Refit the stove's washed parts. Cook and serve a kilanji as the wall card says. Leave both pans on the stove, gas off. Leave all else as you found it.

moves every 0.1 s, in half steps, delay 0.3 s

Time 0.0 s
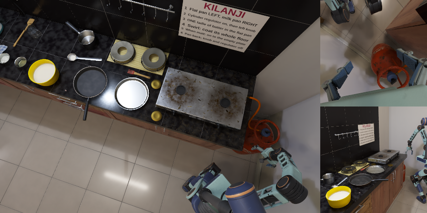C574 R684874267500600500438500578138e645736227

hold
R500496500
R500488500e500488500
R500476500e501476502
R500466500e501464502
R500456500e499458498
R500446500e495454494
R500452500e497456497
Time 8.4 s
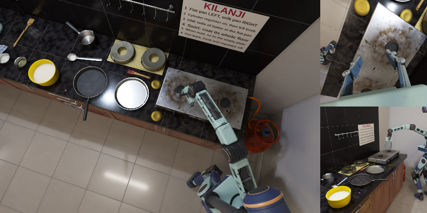C574 R543807356494599513459486590080e582728267

B488512495
B486514494
B484516493
B483518493
B481520492
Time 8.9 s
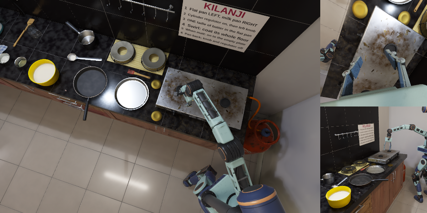C574 R538807358494599513460486591080e576728269

B479522491
B477525490
B476526489
B475527489
B473529488
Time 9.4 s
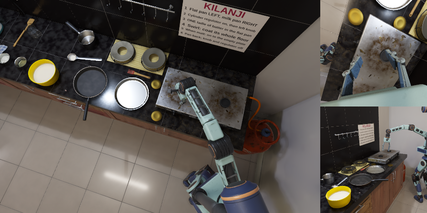C574 R528807363495599513463486592080e563728272

B471531487
B470532487
B468534486
B467535486
B466536485
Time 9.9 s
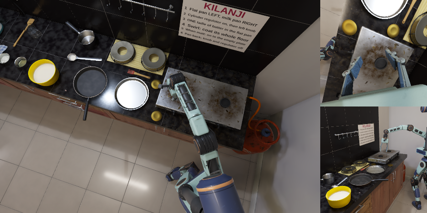C574 R515807370495599513467486593080e545728278

B465537485
B465539484
B464539484
B464539484
B462540484
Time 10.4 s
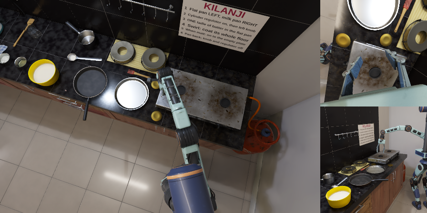C574 R499807379496599514472486595080e523728286

B462541484
B462541483
B462541483
B462541483
B462541484
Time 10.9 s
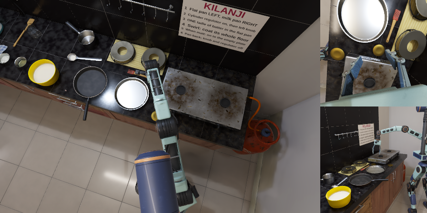C574 R481807391497599514478486597080e500728296

B462541484
B463540484
B463540483
B463539484
B464539484
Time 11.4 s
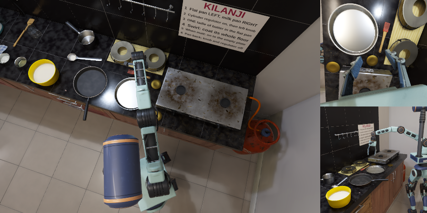C574 R464807404498599514484486598080e477728308

B465538484
B466537485
B466536486
B467535486
B469534486
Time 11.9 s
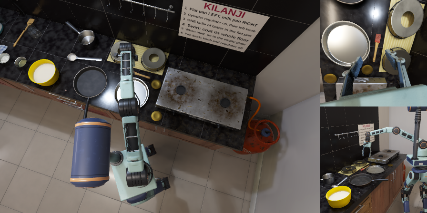C574 R449807417499599514490486599080e456728321

B471532487
B471531487
B473529488
B474527489
B476525490
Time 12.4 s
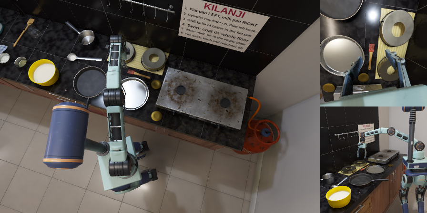C574 R436807429499599514495486599080e438728333

B477524490
B479523491
B481520492
B483518492
B485516493
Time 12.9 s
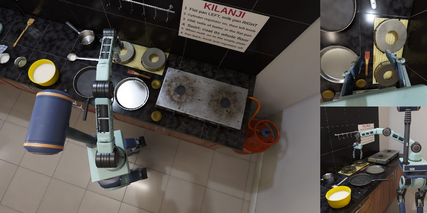C574 R426807439500599514499486599080e425728342

B487514494
B489512495
B491509496
B493507497
B495505498
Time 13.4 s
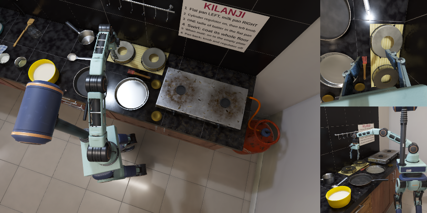C574 R421807446500599514502486599080e418728348

B497503499
hold
hold
R504528507
R507562518500502500500
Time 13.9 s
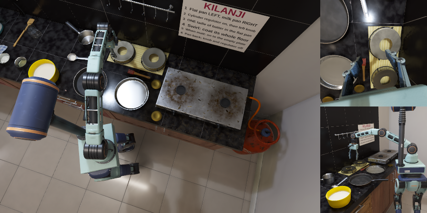C574 R419807448501599514503486599080e415728350

R510592528
R513600531500502500500
R510588525
R507562518501502502500
R505530509
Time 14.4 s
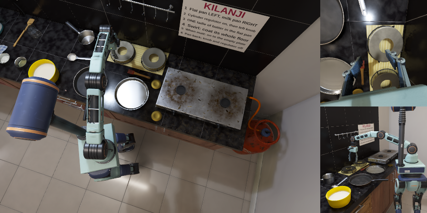C574 R420822452501599514504486599080e416741356

R503508503
R498498501502500499500
hold
R500504500
R502520499
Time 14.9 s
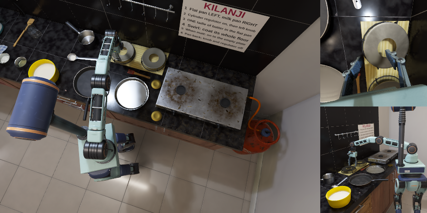C574 R422833455500599514505486599080e417749358

R500534497
R497540497
R497536500
R500532500
R501526502
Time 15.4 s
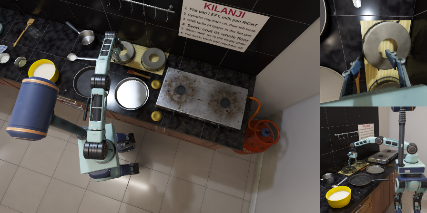C574 R422838454501599514505486599080e417750359

R500516500
hold
R500498500
R500498500500500500468
hold
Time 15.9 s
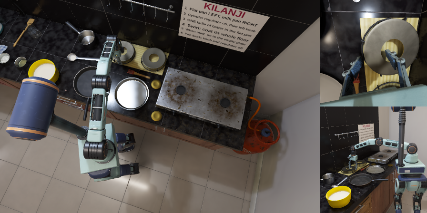C574 R422845454501599514505486599080e417753359

hold
hold
hold
hold
hold
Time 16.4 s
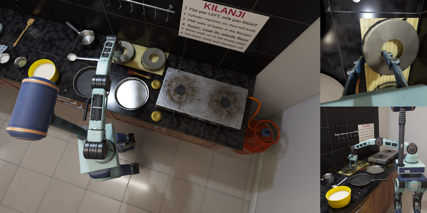C574 R421844454501599514505486599054e417753359

R500500500500500500492
hold
hold
hold
hold
R505472493
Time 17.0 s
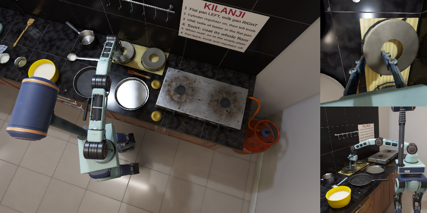C574 R422844454501599514505486599053e417753359

R512444483500504500500
R530440455498512501500
R548456427497518503500
R562468405497522503500
R569476395496524501500
R569484392494524499500
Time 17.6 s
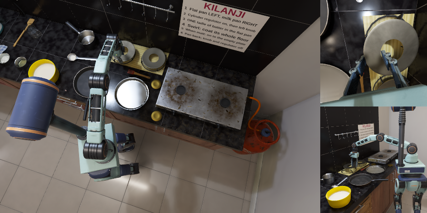C574 R428834445501599513513487598053e419734353

R572486392493524501500
R570484393494524502500
R572484392496526501500
R572484392496526501500
R569484395494524502500
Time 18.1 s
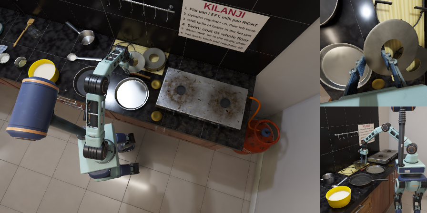C574 R446828417502599510535489593053e425711338

R572486395494524502500
R573484394496526501500
R572484395496526501500
R569484395496524501500
R568484397496524501500
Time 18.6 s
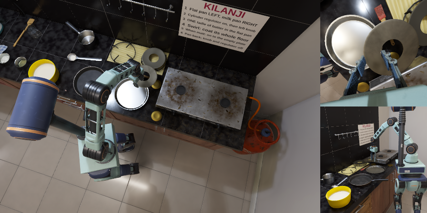C574 R466824388503600507556493582053e431698322

R570484399496524501500
R558486416496520501500
R542490437497514500500
R523494465497508500500
R507498489
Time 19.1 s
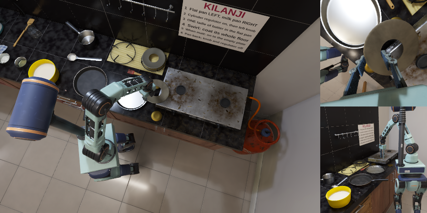C574 R484820360502600504573496568053e435692310

hold
hold
R527504514
R557510528
R585516541
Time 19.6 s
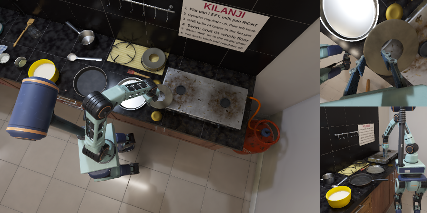C574 R487819356502600502575497566053e436692308

R602518548502498499500
R608518553
R606518553503498497500
R585514541
R563510529
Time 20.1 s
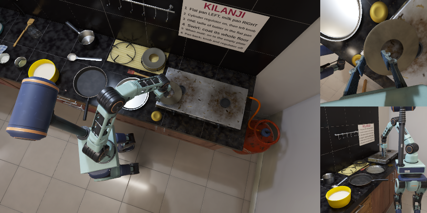C574 R509823367501600501575498566053e450704320

R533504515
hold
hold
hold
R505504496
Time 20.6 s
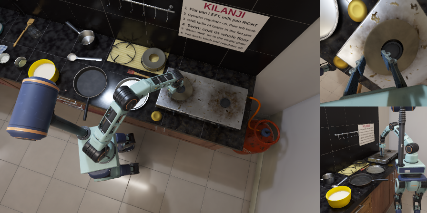C574 R523826373502600502574497567053e459714324

R509508492
R509510492498500501500
R506508495
R503510497
R502510499
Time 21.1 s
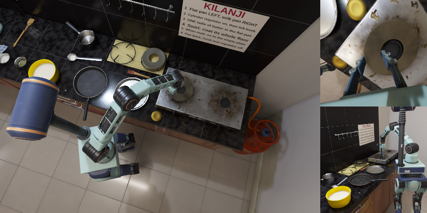C574 R525827372502600502574497567053e460715324

hold
R498502501500500500510
R498500501500500500508
R500500500
hold
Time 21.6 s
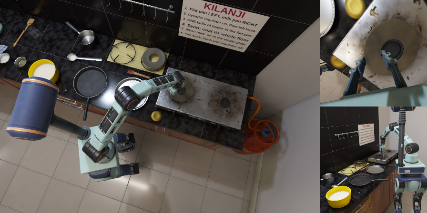C574 R525829372502600502574497567056e461716325

hold
hold
hold
hold
hold
